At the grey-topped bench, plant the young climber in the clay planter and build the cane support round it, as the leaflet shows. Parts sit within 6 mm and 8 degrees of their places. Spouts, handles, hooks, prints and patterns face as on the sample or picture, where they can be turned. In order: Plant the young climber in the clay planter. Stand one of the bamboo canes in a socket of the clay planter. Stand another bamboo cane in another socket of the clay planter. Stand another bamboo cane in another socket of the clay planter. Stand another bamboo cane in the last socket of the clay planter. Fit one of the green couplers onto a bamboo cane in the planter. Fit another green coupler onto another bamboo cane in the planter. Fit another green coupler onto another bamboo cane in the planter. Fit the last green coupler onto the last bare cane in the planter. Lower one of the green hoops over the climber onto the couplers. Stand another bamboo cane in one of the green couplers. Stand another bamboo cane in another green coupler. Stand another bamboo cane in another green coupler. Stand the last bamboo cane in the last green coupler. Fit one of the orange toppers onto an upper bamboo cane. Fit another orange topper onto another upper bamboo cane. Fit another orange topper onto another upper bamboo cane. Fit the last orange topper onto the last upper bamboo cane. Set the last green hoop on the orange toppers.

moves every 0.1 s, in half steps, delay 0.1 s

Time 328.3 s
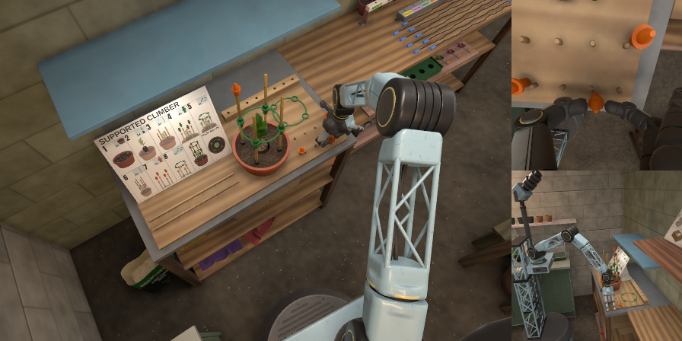C564 R567795424500600500585501553025t500474658i530625657m500522660r470625657e572639347

Rm500495500
Rt500501499m500497498
R500498500t500502498i500498502m500495497r500498502
R500484500t500503498i500497503m500494497r500497503
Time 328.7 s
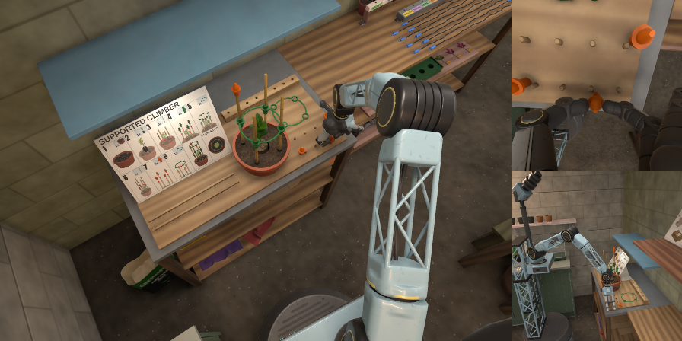C564 R567795424500600500585501553020t500475658i530625657m500519660r470625657e572639347

R498466498t500504498i500496503r500496503
R491456493i500496503m500494498r500497503
R482454489t500505498i500496503m500493497r500497503
R469440481i500494505m500492497r500495504
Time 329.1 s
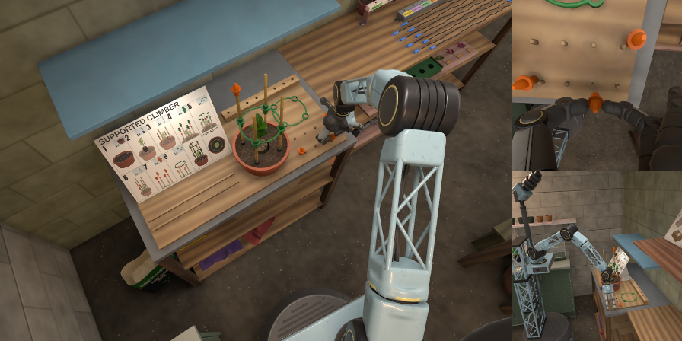C564 R566788423500600500585500553020t500475658i530619661m500518660r470620661e570633344

R459422472t500506497i500493505m500491496r500497502
R456408466
R458406466t500507497i500497502m500489495r500503498
R458406466t500508497i500497502m500488495r500504497e486430446
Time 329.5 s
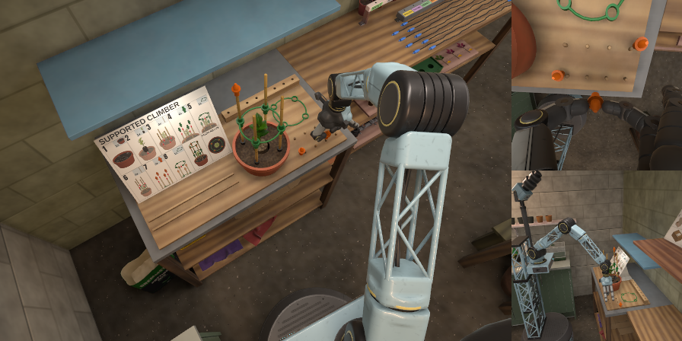C564 R558773418500600500585500553019t500475658i530613666m500518660r470613667e566621337

R458404464
R460402464t500509496i500496502m500487493r500501499
R458404464
R456406466t500510495i500497502m500485492
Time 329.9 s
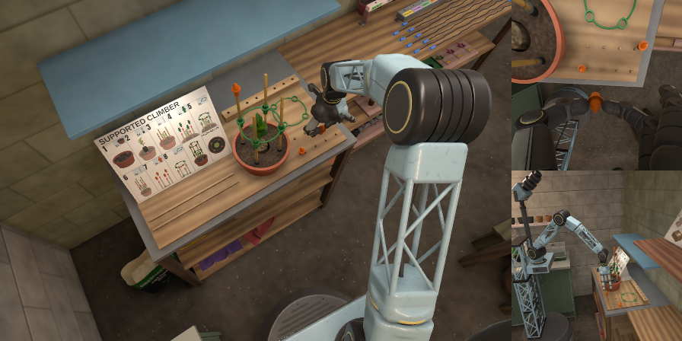C564 R548750410500600501585500553019t500476658i530608669m500518661r470613667e561603321

R456406466i500498502r500501499
R454406467t500511495i500497502m500484491
R450406467e489456439
R448408467t500512494i500497502m500482490r500503498
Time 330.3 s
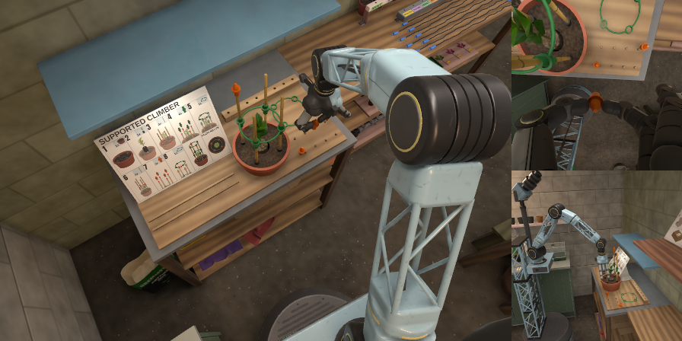C564 R538730403500600501585500553019t500476659i530605671m500518661r470610669e556592308

R446412468
R439416469t500513493i500497502m500481489r500502498
R433418472
R427422473m500479488r500499501
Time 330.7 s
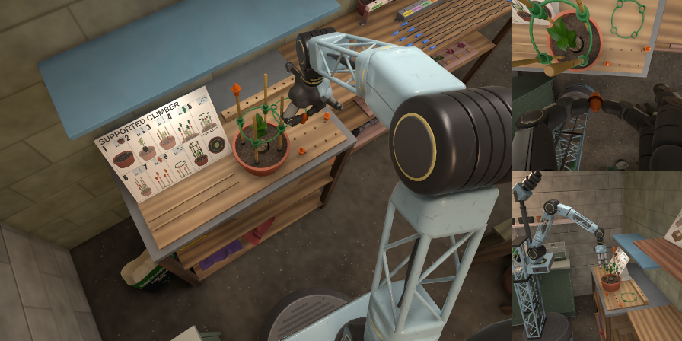C564 R526711396500600500585500553019t500476659i530603673m500518661r470611668e552585296

R421428476t500514492i500498501m500479487r500494504
R413436477
R412444479t500515491i500498501m500477486r500497502
R417454484i500497501r500498501
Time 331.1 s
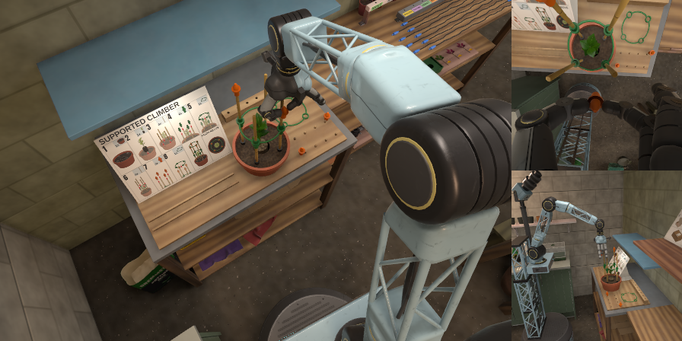C564 R508696390500600500585500553019t500476659i530601674m500518661r470606671e547582290

R425468489
R449488496i500497501r500497501
R473502498i500497501r500497502e498504510
R492506499i500497501r500496502
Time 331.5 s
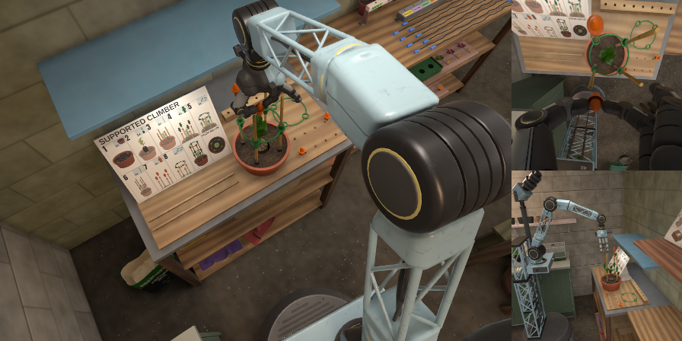C564 R495690388500600500585500553019t500476659i530597675m500518661r470604672e543583290

hold
hold
Rr500498501
hold
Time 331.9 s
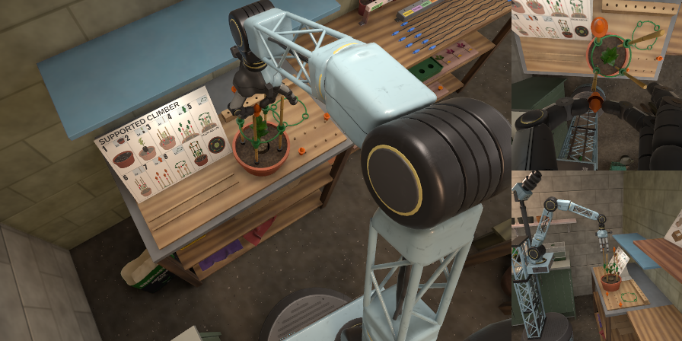C564 R494691388500600500585500553019t500476659i530595676m500518661r470600674e544583291

Rr500497501
hold
hold
R494502503500500498500r500498501
R489506506499500496500
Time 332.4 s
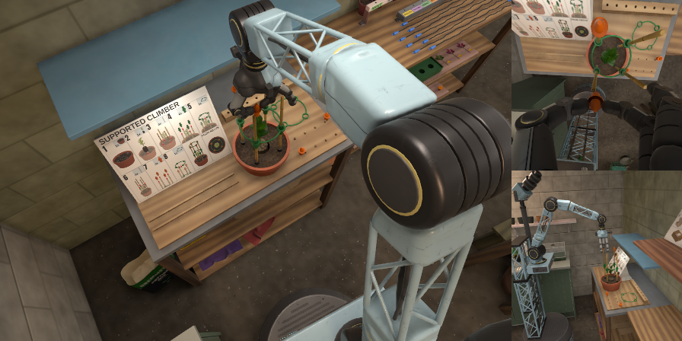C564 R494691388500600500585500553019t500476659i530595676m500518661r470596676e543583291

R489510506
R492510503500500498500
R498510500
R498510500
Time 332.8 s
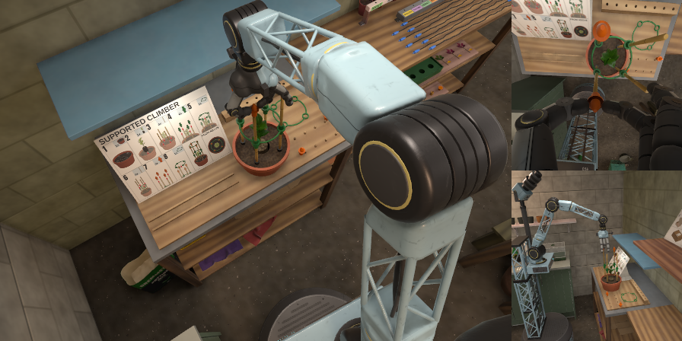C564 R492693389502600499585499553019t500476659i530595676m500518661r470595676e542585293

R498510500
R500510500
hold
hold
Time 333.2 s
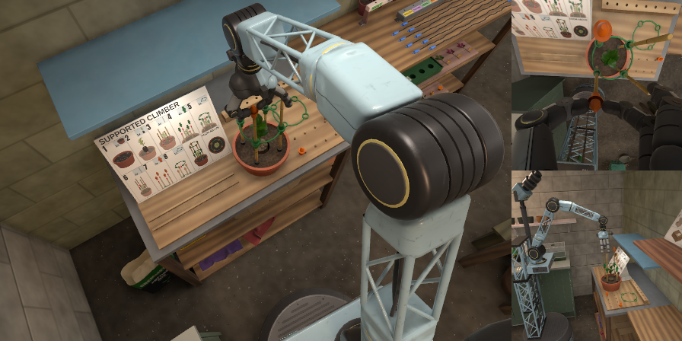C564 R492695389502600499585499553019t500476659i530595676m500518661r470595676e542585294

hold
R500508498
R500510498
R500510500
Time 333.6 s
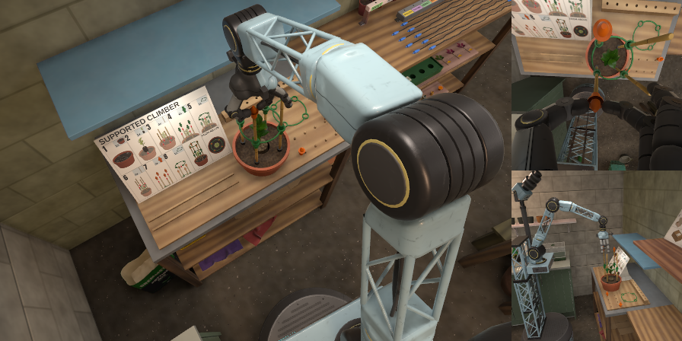C564 R492695389502600500585499553019t500476659i530595676m500518660r470595676e542585294

hold
hold
hold
R500516498
R500526498
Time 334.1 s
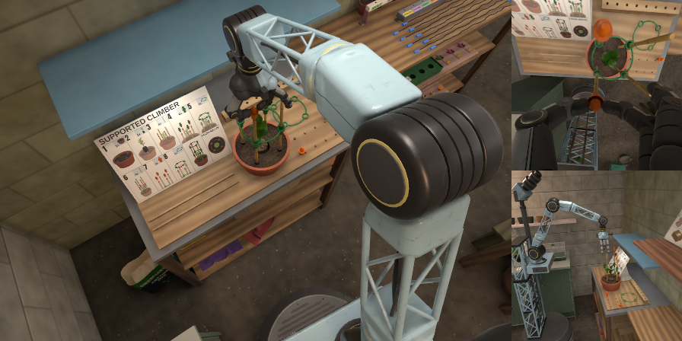C564 R492696389502600500585499553019t500476659i530595676m500519660r470595676e541585294

R500534500
R500534502
R501528506
R500518510
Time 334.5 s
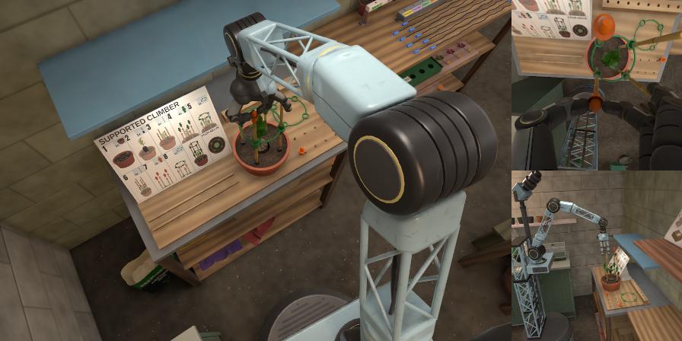C564 R492700390502600500585499553019t500475658i530595676m500518660r470595676e541586296

R498520512
R498520512
hold
hold
